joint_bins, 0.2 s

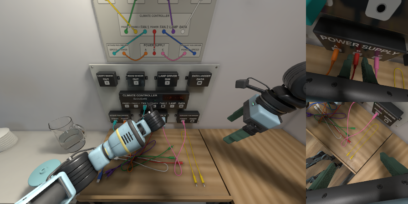R joints 106 68 -61 123 101 -90 3, 427 -271 306, 22 29 -93, 80 -60 0, 110. L joints 76 4 -59 83 11 -86 57, 632 -6 128, 69 -1 -72, 0 -100 0, 23. Torso joints 446. Base. Head 0 34. Camera 179 0 579, 83 0 -55, 0 -100 0

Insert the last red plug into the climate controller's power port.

128 128 128 128 128 128 128 254 128 129 128 131 128 126 128 54 128 128 128 128 128 128
